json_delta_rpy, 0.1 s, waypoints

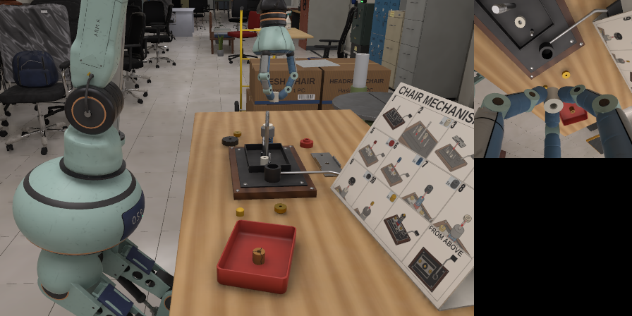R 404 18 1078, 6 -22 -97, 61 -76 21, 16, tips 0 -16 146, 13 8 146, -14 7 146. Base. Camera 454 -907 1304, -14 91 -39, 99 15 0

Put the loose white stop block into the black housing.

{"arm": {"position": {"x": -27.0, "y": 84.8, "z": -4.1}, "rotation": {"roll": 0.6, "pitch": 0.4, "yaw": 4.2}, "grip": 0.01, "thumb": {"thumb_x": 0.0, "thumb_y": 11.0, "thumb_z": -5.3}, "index": {"index_x": -15.4, "index_y": -7.5, "index_z": -8.7}, "middle": {"middle_x": 14.5, "middle_y": -8.5, "middle_z": -8.6}}, "base": {"forward": -0.2, "left": -0.1, "turn_left": 0.0}}
